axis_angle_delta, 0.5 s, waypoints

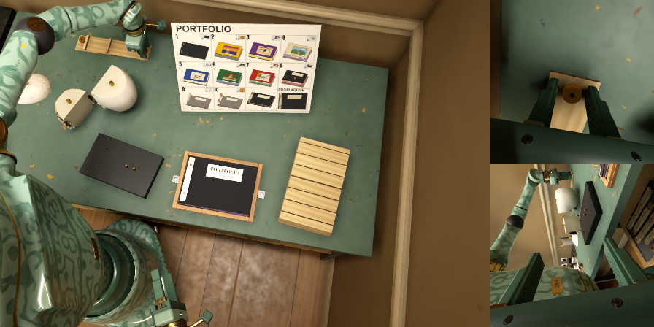R 293 -123 918, 1 99 -17, 16 -17 -97, 73. L 417 630 798, 0 1 -100, -47 -88 -1, 34. Base. Camera 491 -223 2019, 9 28 -96, 94 -33 0

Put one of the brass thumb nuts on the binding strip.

right position: 0.0 0.0 0.0
left position: -0.1 0.0 -0.3; rotation: -0.98 0.17 0.12 0.1; gripper: 1.3
base: 0.0 0.0 0.0
